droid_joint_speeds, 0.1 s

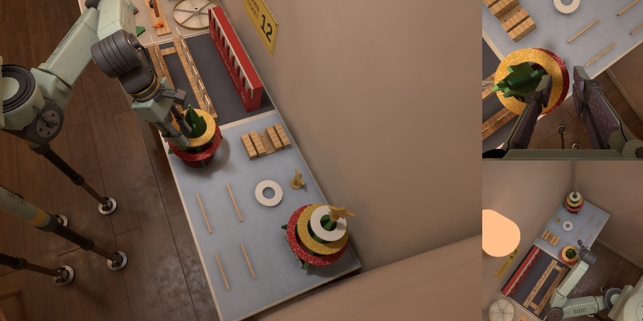R joints -49 98 53 134 76 95 -55, 562 -151 198, 32 -25 -91, -58 -82 2, 29. Torso joints 576. Base. Camera 533 -574 859, 19 41 -89, 94 -34 4

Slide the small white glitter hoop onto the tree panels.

[0.24, -0.07, 0.18, -0.27, 0.14, -0.08, 0.50, 0.76, 0.000, 0.000, 0.000, 0.00]
